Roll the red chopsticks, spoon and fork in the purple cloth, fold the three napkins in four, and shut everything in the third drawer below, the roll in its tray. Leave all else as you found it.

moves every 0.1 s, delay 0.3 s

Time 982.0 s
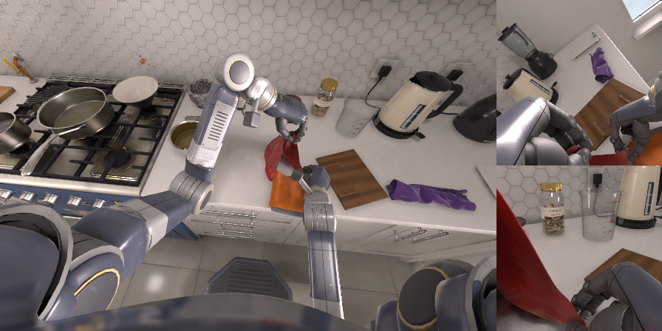C557 R545641331472577557577483561000t516542623i523555625m506555624r490540565l479539559e532621208 L528597334517599500401517499000t518452621i524444626m506451623r490457556l478458551e461608298 E506557

Rt502517493i499492497m500492496r500500497l500500497
Rr500500497
Rr500500497l501500498
Rm499493497l501501498
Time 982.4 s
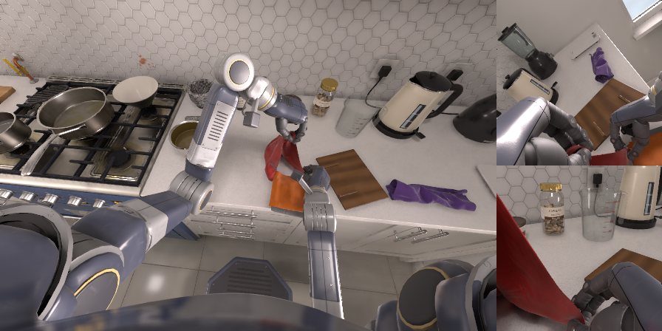C557 R545641331472577557577483561000t515543622i523555624m506554624r490540564l479539558e532621208 L528597334517599500402517499000t518452621i524444626m506451623r490457556l478458551e461608298 E506557

Rr500500497l501501498
Rl500500498
Rr500501497l500500498
Rl500500498
Rl500501498
Rr499501499
Rl500501499
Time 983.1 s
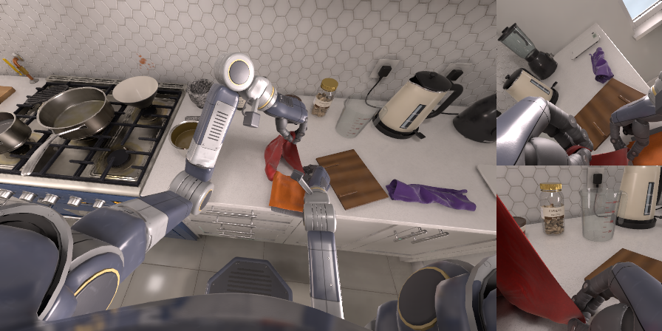C557 R545641331472577557577483561000t515544622i524554624m506553624r490541558l479540553e532621208 L528597334517599500401517499000t518452621i524444626m506451623r490457556l478458551e461608298 E506557

Rr500501499
Rr500501499l500501500
hold
Rr500501499
hold
R500499499500499500500
R500498500500498499500 L498498499
R500495502499498498500 L495495499
R501491506498496497500 L489491498
R501486509498493496500 L484489498
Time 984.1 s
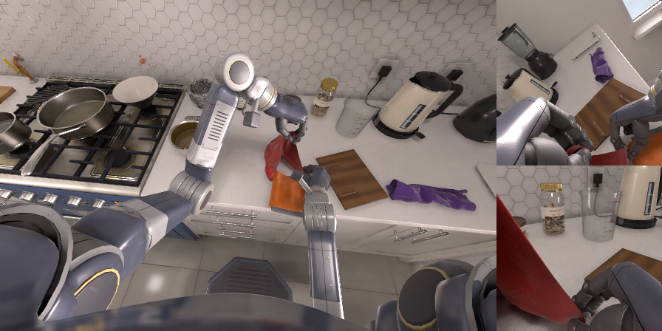C557 R545641331472577557577483561000t515544622i524554624m506553624r490543556l478542551e532621208 L528597334517599500402517499000t518452621i524444626m506451623r490457556l478458551e461608298 E506557

R501482511497490494500 L481486498
R500481512497489493500 L479484497e489494509
R500481513497488494500 L480485497500501500500e483493510
R499482512498487494500 L483488496e482493509
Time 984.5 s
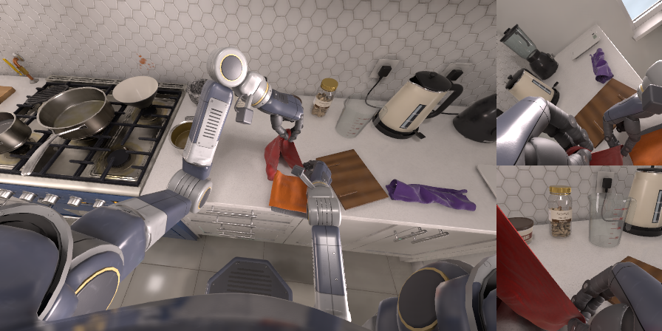C557 R546637334472580553572481567000t515544622i524554624m506553624r490543556l478542551e537624213 L524593334517598501402517499000t518452621i524444626m506450623r490457556l478458551e460607300 E506557

R498484510499487494500 L486490495e485495506
R497486509499487495500 L489492494e489497505
R497487509499487495500 L492493494501500500500e490498503
R498487510499487495500 L493494494e490498503
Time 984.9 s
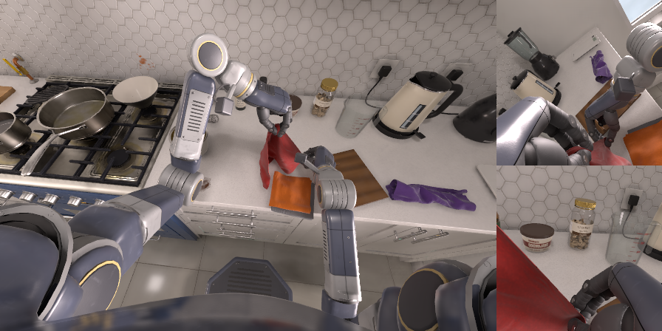C557 R546629339471585544557478579000t515544622i524554624m506554624r490543556l478542551e546628225 L515588333517598500402517499000t518452621i524444626m506450623r490457556l478458551e454605303 E506557

R497486510500487495500 L493494494e490498502
R497487509500487495500 L492495494501500500500e491498502
R497487509500487495500 L492494494e491498502
R497486509500487495500 L492494494e490497503
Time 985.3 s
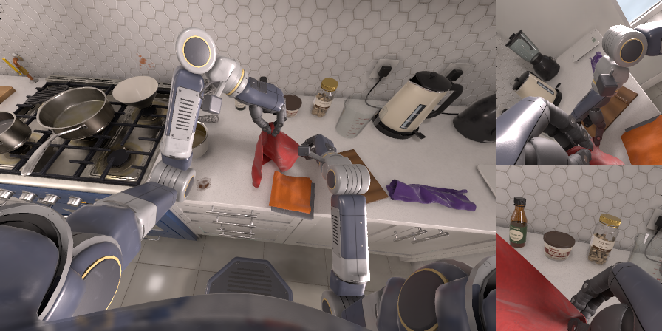C557 R544624343470588537538476589000t515544622i524554624m506554624r490543556l478542551e554629235 L512585331517598501402517500000t518452621i524443626m506450623r490457556l478458551e450603305 E506557

R496486509500486495500 L493495494501500500500e490497502
R495487509500486495500 L494495493e490498501
R494488508501487495500 L495496492501499500500e491498501
R492488506502487496500 L496497492e492499501
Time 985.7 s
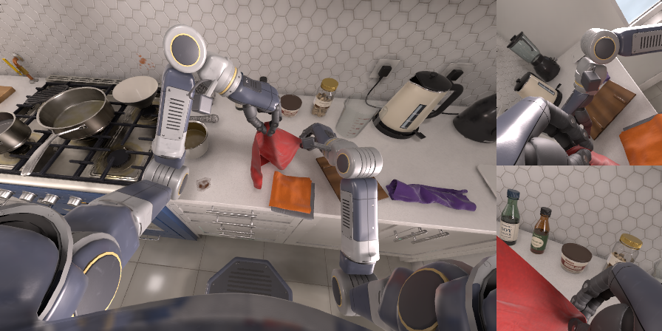C557 R543617348470591530515474595000t515544622i524554624m506554624r490543556l478542551e564627249 L508582329517598503402517500000t518452621i524443626m506450623r490457556l478458551e444602306 E506557

R491488506503487496500 L497497492e492499501
R491488506503487496500 L498497492501500499500e492499500
R491488506503487495500 L499498491e492499499
R491488506503487495500 L498499491501500500500e492499500
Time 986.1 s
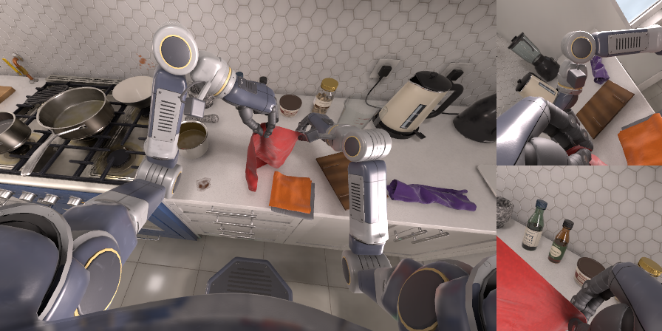C557 R540612351471592525493472596000t515544622i524554624m506554624r490543556l478542551e570624258 L506581326517598504402517499000t518452621i524443626m506450623r490457556l478458551e441601306 E506557

R490488506503487496500 L498498491501500500500e492498500
R490488506503487496500 L499498491e492498500
R491488506503487496500 L499498491501500500500e492498500
R491488506503487496500 L498498491e492498501
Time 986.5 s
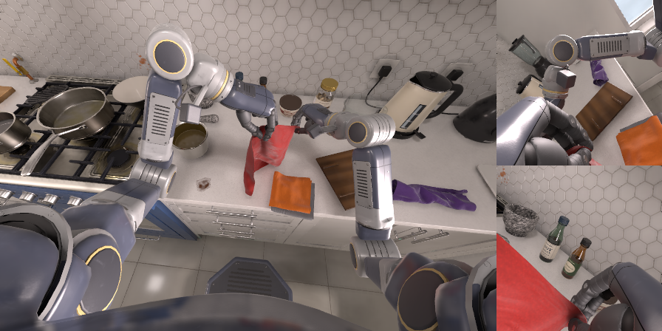C557 R537608354473593524475469592000t515544622i524554624m506554624r490543556l478542551e574621263 L506580323518598505402518499000t518452621i524443626m506450623r490457556l478458551e438601306 E506557

R491488506503487496500 L498497492501500499500e492498500
R490488506503487495500 L499498492501500499500e492498500
R490488505503486495500 L498499491e492498500
R490488505503486496500 L498498491501500500500e492497500
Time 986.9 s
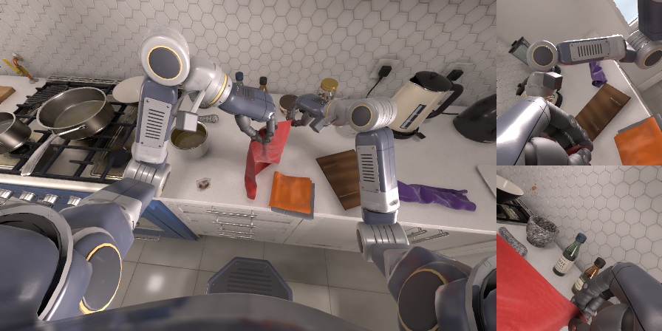C557 R533603357474594523456468584000t515544622i524554624m506554624r490543556l478542551e578616271 L505580320518598506402518499000t518452621i524443626m506450623r490457556l478458551e435600306 E506557

R490487504503487497500i498493498m499492496 L499498491e492497500
R490487502504487497500 L499498490501500499500e492497500
R489487499504487498500 L499498489501500499500e495499500
R488486497504487499500t503515494 L500498489e498500500
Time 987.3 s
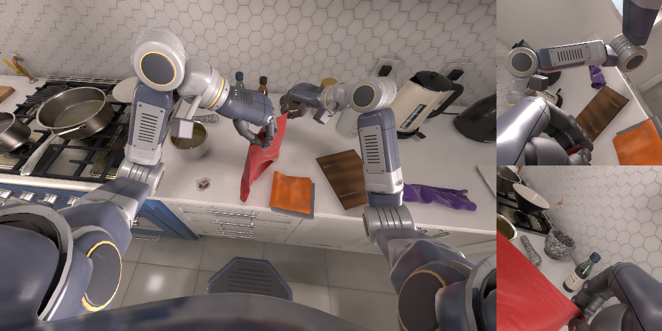C557 R529598360477595521437468571000t515545622i524554624m506554624r490543556l478542551e580609279 L504579317519598508402519500000t518452621i524443626m506450623r490457556l478458551e431599306 E506557

R487486496504486499500 L500499489501500500500
R487486495504486499500 L500499489
R488487495504487499500i499493497 L500499489501499500500
R488487496504487499500m500491496 L500498489e495498500
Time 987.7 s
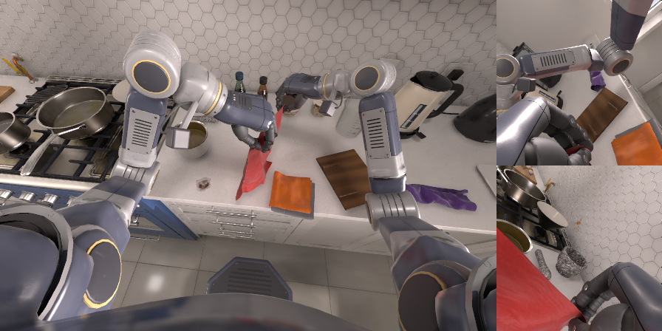C557 R524593361475594522424467556000t514544622i523553624m506554624r490543556l478542551e581604285 L504578313520598509402520500000t518452621i524443626m506450623r490457556l478458551e429598306 E506557

R487486496504486499500 L500498489501500499500e491495500
R487486495504486499500i498493497 L500499489502500499500e491496500
R487486495505487500500t503515493 L500499489e495497501
R488486496504487500500 L500498488501500500500
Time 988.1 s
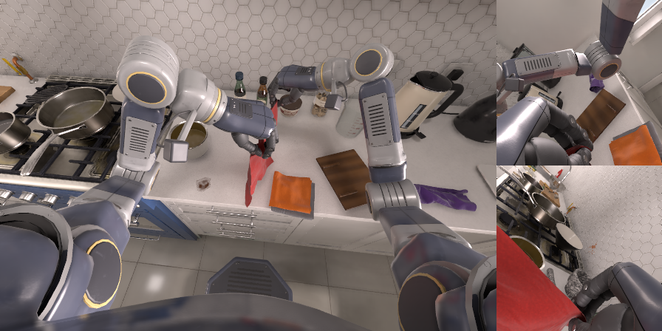C557 R518587359473594522413466537000t514545622i524553624m506554624r490543556l478542551e580599290 L504578308519597511402520499000t518452621i524443626m506450623r490457556l478458551e428598306 E506557

R489488496503488499500 L500499489
R491489496503489499500 L500499491501500500500
R493492497503492500500 L500499493
R495494497502495500500 L500499495
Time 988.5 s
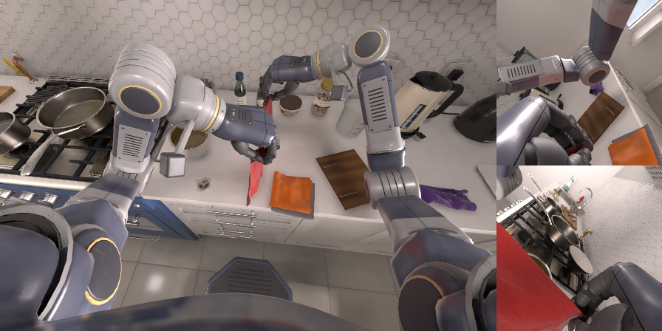C557 R512580358469592522407465513000t515545622i523553624m507554625r490543556l478542551e578592296 L505578304520597513402520499000t518452621i524443626m506450623r490457556l478458551e426596307 E506557

hold
R499499499500499500500
R500500499
hold
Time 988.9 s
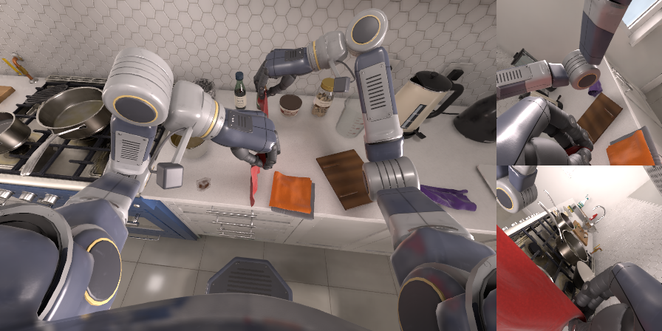C557 R510578357467592522406466503000t515545622i523553624m507554625r490543556l478542551e577590298 L505577302520597514402520499000t518452621i524443626m506450623r490457556l478458551e426595307 E506557

hold
hold
L500499498
L501499498
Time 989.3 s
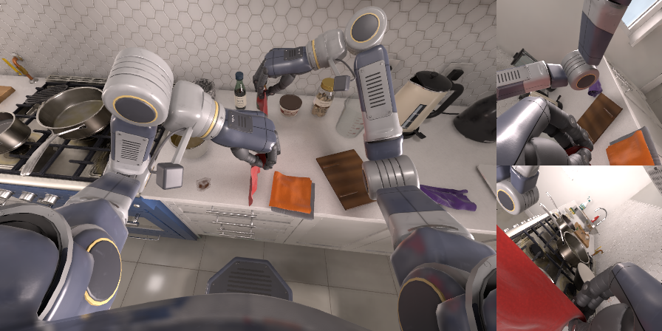C557 R509577357467592521406466502000t514545622i523553624m507554625r490543556l478542551e576590298 L505577301520597514402520500000t518452621i524443626m506450623r490457556l478458551e426595307 E506557

hold
hold
hold
hold
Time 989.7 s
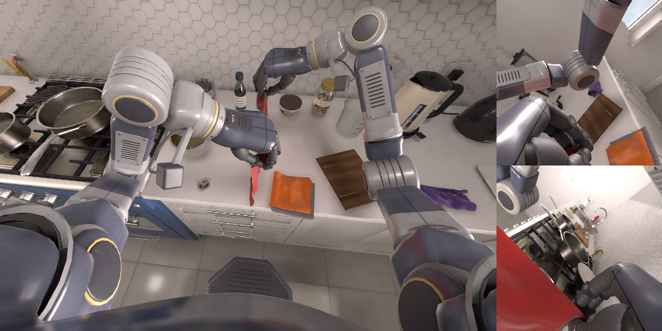C557 R509577357467592521406466502000t514545622i523553624m507554625r490543556l478542551e576590298 L505577301520597514402521499000t518452621i524443626m506450623r490457556l478458551e427595307 E506557

hold
R500502499501500499500 L500502499
R501505499502501499500 L501506499498501499500
R501511499503501499500 L501511499496502499500
R501515500503501498500 L501515499495503500500
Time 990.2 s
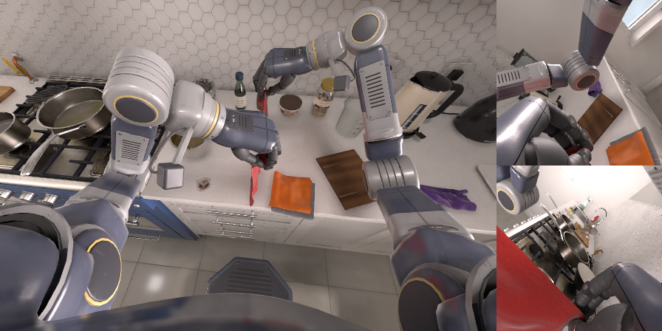C557 R509577357467592521406466502000t515545622i523553624m507554625r490543556l478542551e576590298 L505577301520597514402520499000t518452621i524443626m506450623r490457556l478458551e427595307 E506557

R498518500504501497500 L499519499494503500500
R495520500505502497500 L495520500494503499500
R490520500505502496500 L490520501494502499500
R486519501504501496500 L486519501494501499500
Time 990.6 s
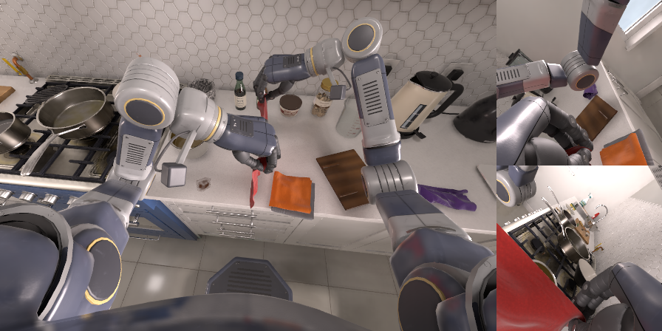C557 R510582357469592525405468502000t515545622i523553624m507554625r490543556l478542551e577593296 L505582301521597508402521501000t518452621i524443626m506450623r490457556l478458551e426601303 E506557

R483518501503501496500 L484518500495501498500
R482517501503501496500 L483517500496502498500
R481516500502501496500 L482516500497501499500
R481516500501500497500 L481516500498500499500
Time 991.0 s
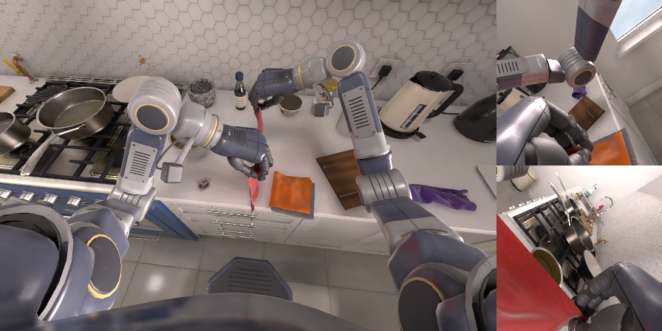C557 R506591358475591532404473502000t515545622i523553624m507554625r490543556l478542551e575598293 L502591302523597498403523502000t518452621i524443626m506450623r490457556l478458551e424610292 E506557

R481515501501500497500 L481516500499500499500e493510473
R480515500501500497500 L481515500500501499500e489506475
R480515500500500497500 L480515500500500499500e489505476
R480515500500500498500 L480515500500500499500e490505477
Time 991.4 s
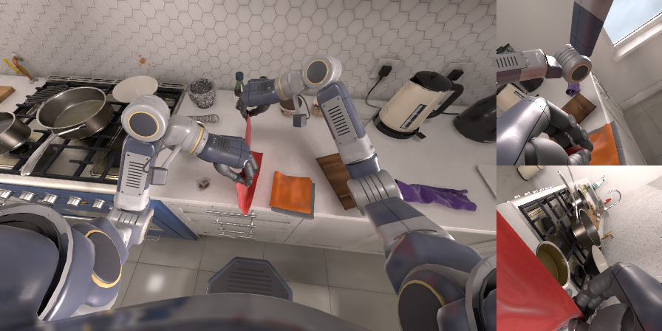C557 R498598359480592534402478503000t515545622i523553624m507554625r490543556l478542551e571600293 L494598302526596493403526502000t518452621i524443626m506450623r490457556l478458551e423618280 E506557

R480514500 L480514500e491503479
R481514500 L480514500e491501481
R481513500 L480514500e491501482
R481513500 L481513500e491500483
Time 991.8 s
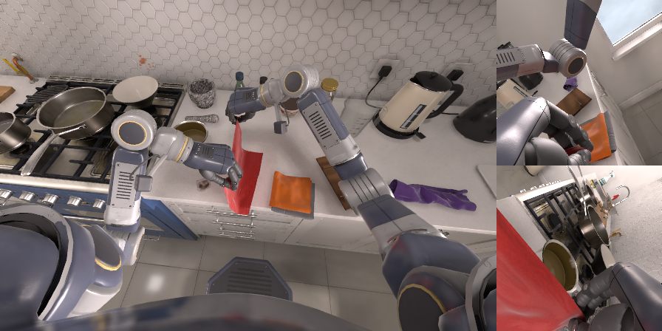C557 R490605360484592535402482502000t515545622i523553624m507554625r490543556l478542551e567600295 L485605303528596492404528502000t518452621i524443626m506450623r490457556l478458551e419621268 E506557

R482512500 L483512500e490498485
R485510499 L485510500e489497487
R490507499 L489507500e490496492
R494504499 L494504499e492497495
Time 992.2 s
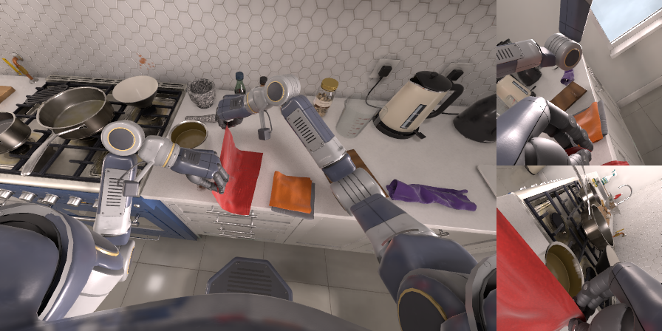C557 R481612360484593535402482502000t515545622i523553624m507554625r490543556l478542551e562601295 L477611303528596493404528502000t518452621i524443626m506450623r490457556l478458551e416621260 E506557

L498502499e495498498
Le498499500
R501499499
hold
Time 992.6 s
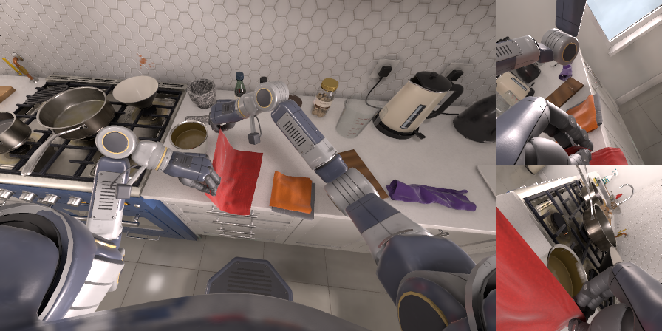C557 R476615361484592535402482502000t515545622i523553624m507554625r490543556l478542551e560601295 L472615304528596493404528502000t518452621i524443626m506450623r490457556l478458551e412620255 E506557

R501499499500500499500
hold
R501500499500500500500 L500500499
R501501500500501501500 L497502499500501500500e493497500
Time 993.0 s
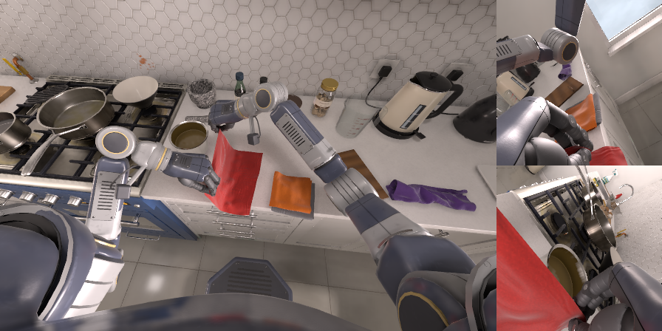C557 R476615361484592535402482502000t515545622i523553624m507554625r490543556l478542551e559602295 L471615304528596492404528502000t518452621i524443626m506450623r490457556l478458551e412620255 E506557

R502502501499503502500 L494505501500503501500e486493501
R503503501498504503500 L491509502500504502500e482489501
R504505502498504504500 L490511502500504504500e480487502
R505506502499503506500 L492512502501503506500e483488503
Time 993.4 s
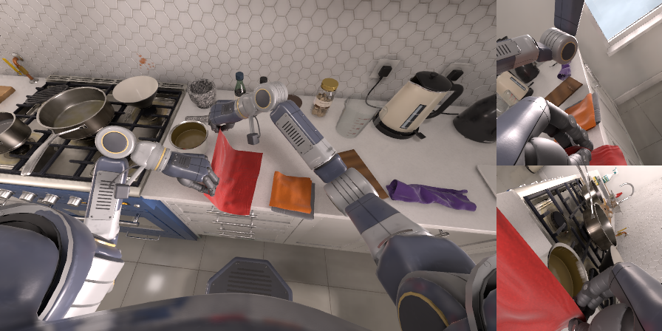C557 R476616361485593535402482504000t515545622i523553624m507554625r490543556l478542551e559601295 L470616304527596492404528504000t518452621i524444626m506450623r490457556l478458551e411620255 E506557

R506508501500502507500 L497513502501502507500e490492505
R508510499501500508500 L502514500501501509500
R511511498501500509500 L507513498501501510500
R514511498501500509500 L511510497502500510500
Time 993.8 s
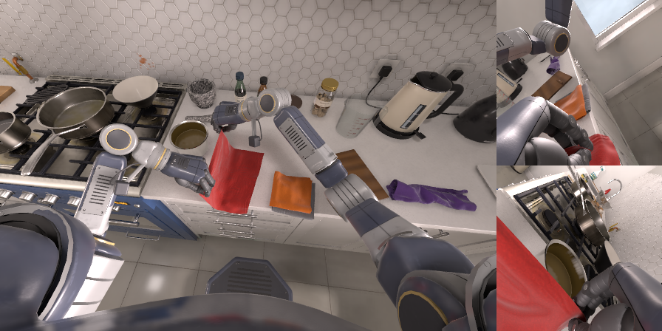C557 R477618362480592533404475509000t515545622i524553624m507554625r490543556l478542551e560604292 L466621305520598491403521509000t518452621i524444626m506450623r490457556l478458551e403615256 E506557

R515511497501500508500 L514509497502500509500
R516511497500500507500 L515509497501500508500
R516510497500499507500 L515509497502500508500
R516510497499499506500 L514509496503500507500
